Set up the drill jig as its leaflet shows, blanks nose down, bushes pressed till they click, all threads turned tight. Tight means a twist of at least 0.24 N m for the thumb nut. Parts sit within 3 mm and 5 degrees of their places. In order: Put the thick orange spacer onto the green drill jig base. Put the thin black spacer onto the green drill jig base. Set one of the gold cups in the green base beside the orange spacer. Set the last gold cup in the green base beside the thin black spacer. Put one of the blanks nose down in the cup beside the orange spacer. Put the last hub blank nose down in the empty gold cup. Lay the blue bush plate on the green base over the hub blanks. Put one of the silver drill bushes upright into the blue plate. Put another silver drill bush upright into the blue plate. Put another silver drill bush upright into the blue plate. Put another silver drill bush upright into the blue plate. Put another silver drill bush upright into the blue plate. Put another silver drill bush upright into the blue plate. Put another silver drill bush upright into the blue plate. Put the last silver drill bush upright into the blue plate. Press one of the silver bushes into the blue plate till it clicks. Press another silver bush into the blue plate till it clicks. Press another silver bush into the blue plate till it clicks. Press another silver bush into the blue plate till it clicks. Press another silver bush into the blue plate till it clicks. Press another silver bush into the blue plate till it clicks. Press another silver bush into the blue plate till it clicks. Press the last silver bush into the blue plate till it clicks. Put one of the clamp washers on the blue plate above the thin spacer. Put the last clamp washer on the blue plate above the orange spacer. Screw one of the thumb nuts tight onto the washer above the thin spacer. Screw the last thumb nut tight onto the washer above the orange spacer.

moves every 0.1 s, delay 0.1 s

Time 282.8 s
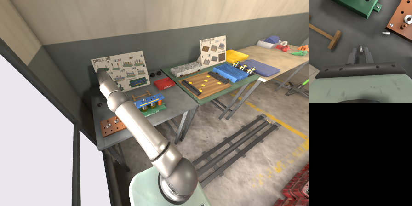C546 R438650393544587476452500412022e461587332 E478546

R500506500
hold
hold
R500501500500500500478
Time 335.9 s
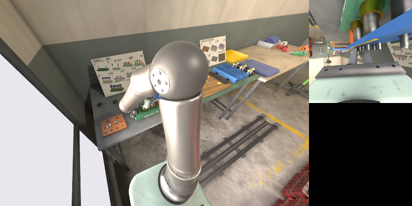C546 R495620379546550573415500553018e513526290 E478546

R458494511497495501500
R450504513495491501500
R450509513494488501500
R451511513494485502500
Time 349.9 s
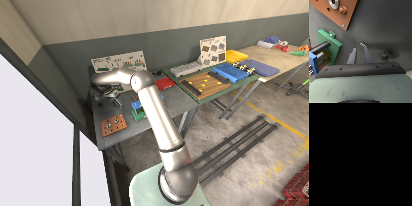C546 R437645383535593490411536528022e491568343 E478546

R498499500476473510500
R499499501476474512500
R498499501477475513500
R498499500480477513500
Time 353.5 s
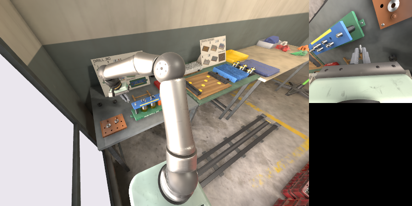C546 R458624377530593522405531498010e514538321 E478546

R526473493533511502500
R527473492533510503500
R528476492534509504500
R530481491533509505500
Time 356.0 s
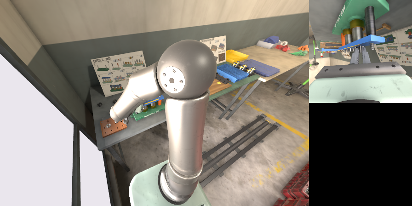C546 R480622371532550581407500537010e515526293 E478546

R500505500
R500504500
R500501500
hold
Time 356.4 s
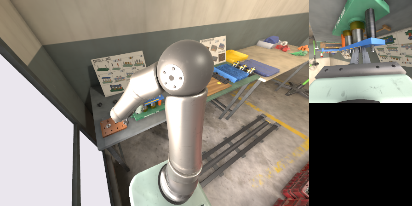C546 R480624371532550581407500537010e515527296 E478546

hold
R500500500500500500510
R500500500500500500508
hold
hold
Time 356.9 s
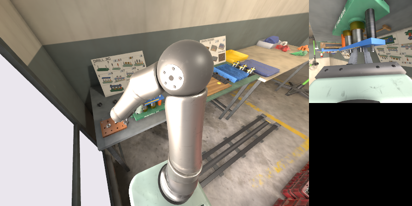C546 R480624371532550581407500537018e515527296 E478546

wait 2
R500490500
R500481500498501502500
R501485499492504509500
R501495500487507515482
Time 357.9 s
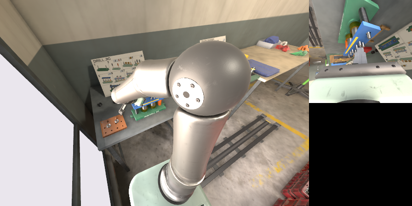C546 R481619370522582552421484559000e520524282 E478546

R500502499477516519500
R500503499477517518500
R500503499477517515500
R499503499478515512500
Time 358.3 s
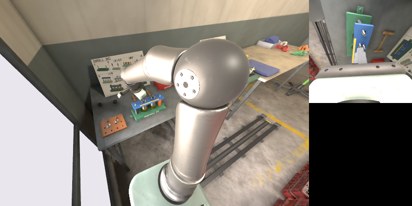C546 R481619370509597521439488579000e523525291 E478546

R499506499484511508500
R500509499491506504500
R500510499
R500509500
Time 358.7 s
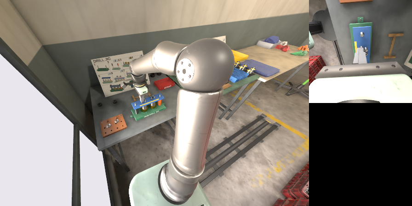C546 R481622370500600500452500588000e525527299 E478546

hold
hold
R500510499
R500513499
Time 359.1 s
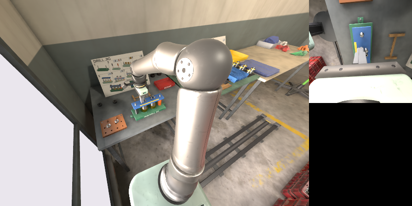C546 R481623370500600501452499588000e524527300 E478546

R500513500
hold
hold
R500504499
R500497501
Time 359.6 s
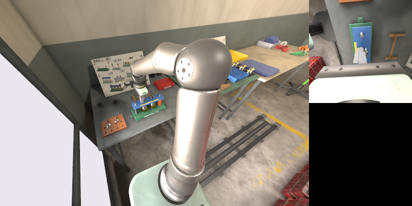C546 R481623370500600500452500588000e525527299 E478546

R497496508
R495498514
R497505511
R499508503
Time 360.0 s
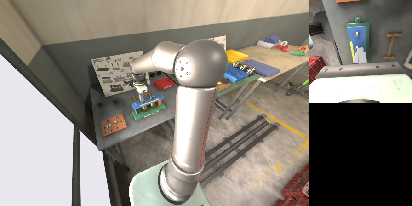C546 R480623374500600500452500588000e525529304 E478546

R499510500
R500513500
R500513500
R500513500
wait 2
R499504500
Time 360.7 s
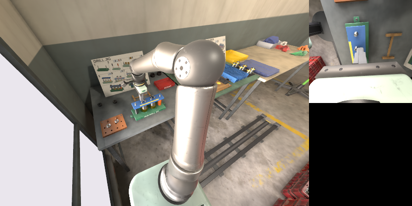C546 R479623374500600500452500588000e524529304 E478546

R501497501
R507496505
R512498508
R509504507
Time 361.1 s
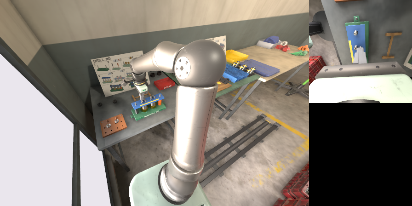C546 R482622375500600500452500588000e525529304 E478546

R503508503
R501510500
R500513500
R500513500
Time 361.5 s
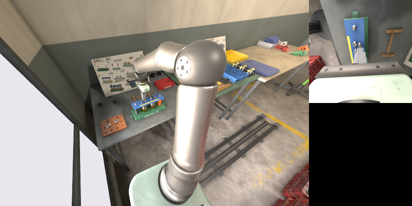C546 R483623377500600501451499587000e525529305 E478546

R501513500
hold
hold
R501504500
R502497499
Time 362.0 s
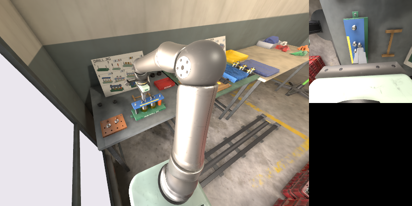C546 R483623377500600500451500587000e526529305 E478546

R507496494
R510498489
R507504491
R503508497
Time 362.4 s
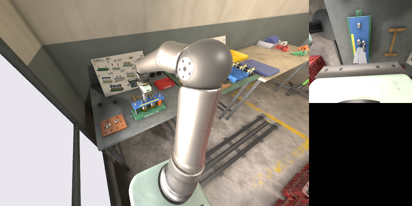C546 R486623373500600501452499587000e526528300 E478546

R501510500
R501513500
R501513500
R501513500e504503508
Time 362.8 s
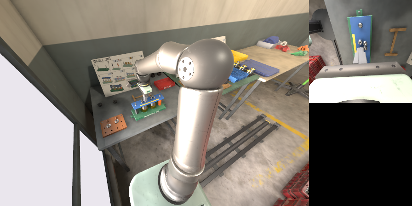C546 R486623374500600501451499587000e526528301 E478546

hold
hold
R501504500
R503497501
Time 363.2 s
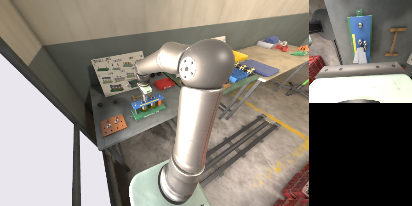C546 R486623373500600500452500587000e527528301 E478546

R512494505
R520495509
R522500510
R518503508
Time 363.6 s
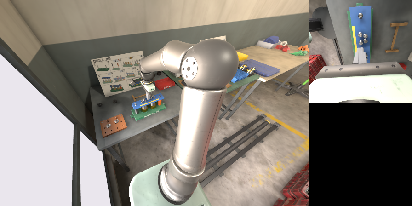C546 R493622376500600500452500588000e528528301 E478546

R510506505
R503508502
R500510500
R500513500
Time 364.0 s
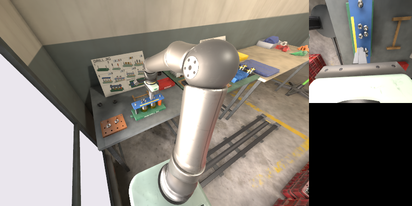C546 R496623378500600501451499587000e529528302 E478546

R500513500
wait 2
R501504500
R500497501
R498496508
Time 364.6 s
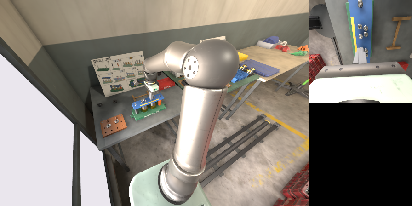C546 R496623378500600500452500587000e529528301 E478546

R495498514
R496505511
R498508503
R500510500
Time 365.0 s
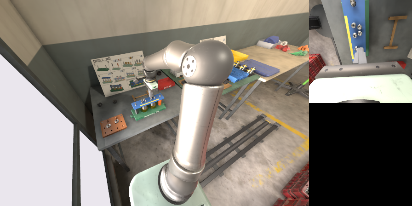C546 R495623382500600500452500588000e529530306 E478546

R500513500
R500513500
hold
hold
R500504500
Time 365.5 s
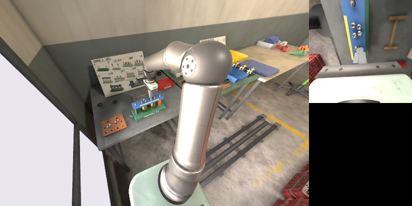C546 R494623382500600500452500587000e529530306 E478546

R501497501
R507496505
R512498508
R509504507
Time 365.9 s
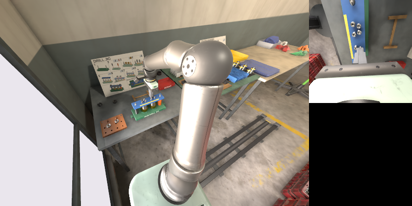C546 R497622383500600500452500587000e530530306 E478546

R503508502
R500510500
R500513500
R500513500
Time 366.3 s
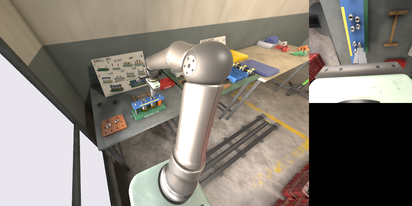C546 R498623385500600501452499587000e530530308 E478546

hold
hold
R500504499
R501497498
R506496493
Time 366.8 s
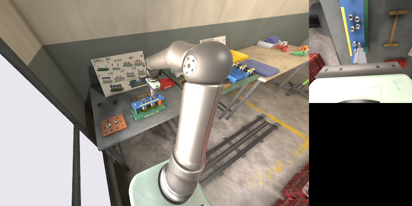C546 R498623384500600500452500588000e530530306 E478546

R511498489
R508504492500501500500
R502508497
R500510500
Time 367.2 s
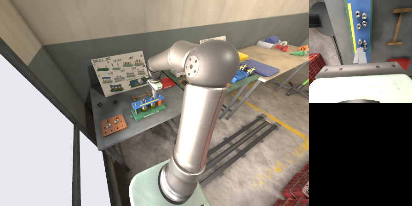C546 R501623381500600501452499588000e530529303 E478546

R500513500
R500513499
hold
hold
R499499499
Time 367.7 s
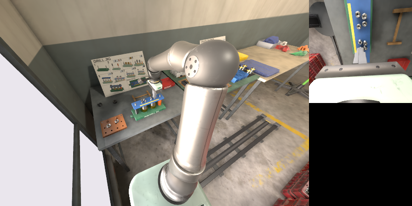C546 R501623382500600501452499588000e530529304 E478546

R495487497499499500500
R479482489500495500500
R463487481500491500500
R457497479500487500500
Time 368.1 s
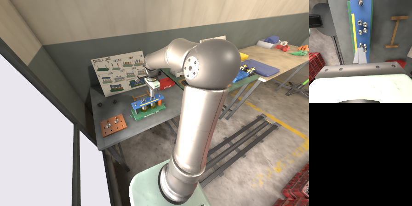C546 R493618376500600500446500584000e528527299 E478546

R460503480500483500540
R463505482500482500540
R463505482500482500532
R464505482500482500500
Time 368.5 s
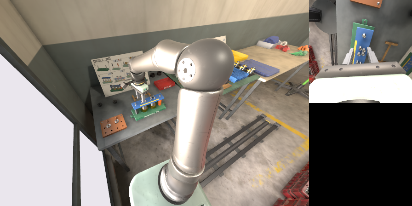C546 R475619368500600500426500567044e524527299 E478546

R464505482500482500500e496503508
R464505482499482500500
R464505482499482500500
R464507482500482501500
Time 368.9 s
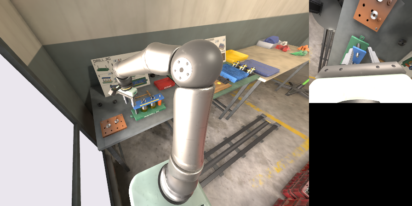C546 R460621360501600500410501544044e521529304 E478546

R465510482500482501500
R467515483500482500500
R468520484500482500500
R472529486500484500500
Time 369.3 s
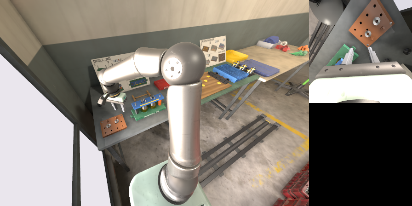C546 R445628352501600500402501517044e516533311 E478546

R477537488500487500500
R486534492500492501500
R494526497500496501500
R498514499
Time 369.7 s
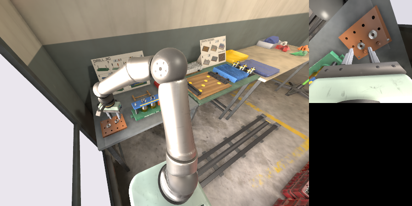C546 R438642349500600500400500504044e510538319 E478546

hold
hold
hold
hold
hold
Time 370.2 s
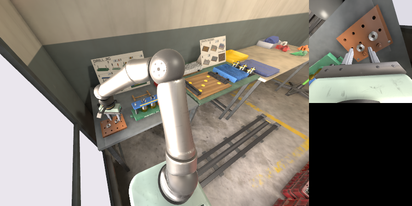C546 R438643349500600500400500504044e510538320 E478546

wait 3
R500506500
R500512500
R500513500
R500510500
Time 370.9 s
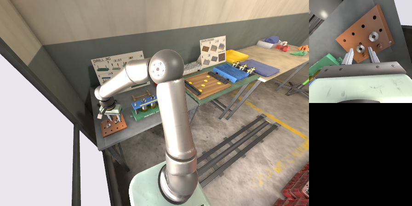C546 R438646349500600500400500504044e509540321 E478546

R500507500
R500504500
R500502500
hold
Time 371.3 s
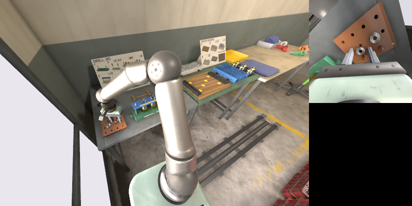C546 R438649349500600500400500504044e508540322 E478546

R500501500500500500470
hold
hold
hold
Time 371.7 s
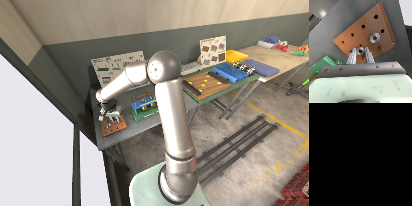C546 R438649349500600500400500504025e508540322 E478546

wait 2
R500488500
R502474501
R512466506
R522464512
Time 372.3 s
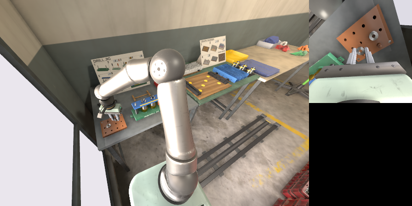C546 R440639350500600500400500504025e512537318 E478546

R530466516
R534471518
R536473519
R536473519
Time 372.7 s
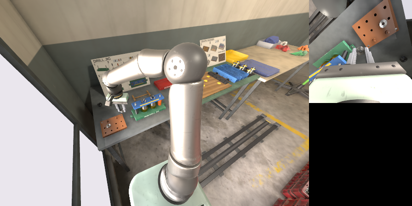C546 R454626357500600500400500504025e522531308 E478546

R536475519
R535481519
R526494514
R515507508
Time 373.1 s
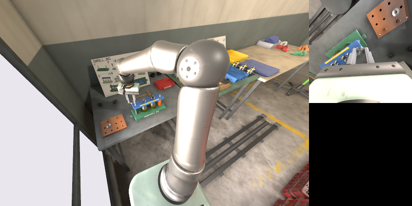C546 R468618365500600500400500504025e526529303 E478546

R506508503
hold
hold
hold
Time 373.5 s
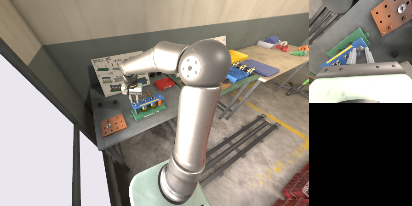C546 R470620366500600500400500504025e527529303 E478546

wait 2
R500503501
R500506501
R500507501
R500505500
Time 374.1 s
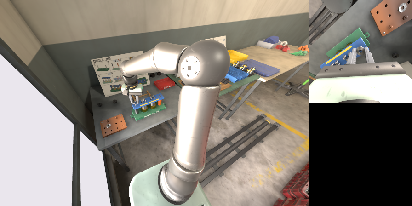C546 R470622366500600500400500504025e527529305 E478546

R500503500
hold
hold
hold
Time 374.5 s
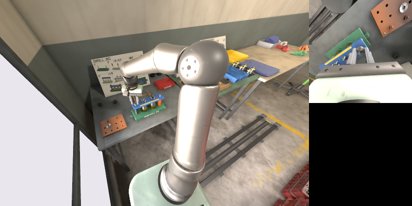C546 R470623366500600500400500504025e527530305 E478546

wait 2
R500505500
R500509500
R500508500
R500504501
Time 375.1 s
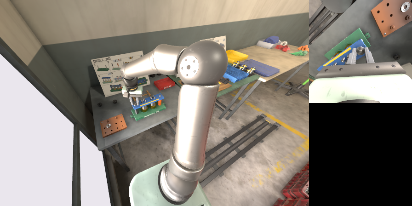C546 R470625366500600500400500503025e527530306 E478546

R500502501
hold
hold
R500500500500500500513
hold
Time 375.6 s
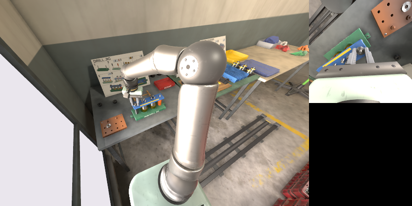C546 R470626366500600500400500504025e527530307 E478546

hold
hold
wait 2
R500487500
R497477498
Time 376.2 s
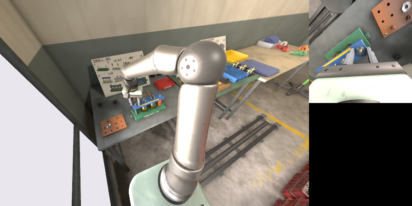C546 R470625366500600500400500503038e527530306 E478546

R483484489
R468499481500500500506
R461511477
R461517477
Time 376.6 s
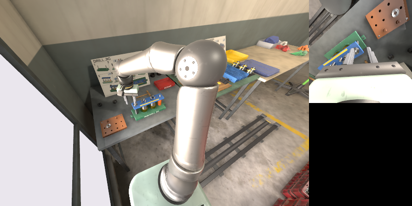C546 R461621360500600500400500504044e523530305 E478546

R461519477
R462519477
R462520477
R462520478
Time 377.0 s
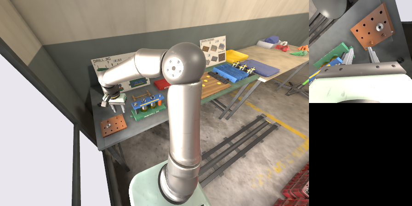C546 R444629350500600500400500504044e514534312 E478546

R464521479
R467523480
R477522486
R488519492
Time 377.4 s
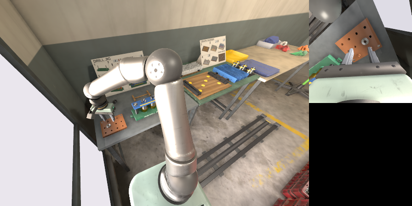C546 R428639341500600500400500504044e504539318 E478546

R496511497
hold
hold
hold
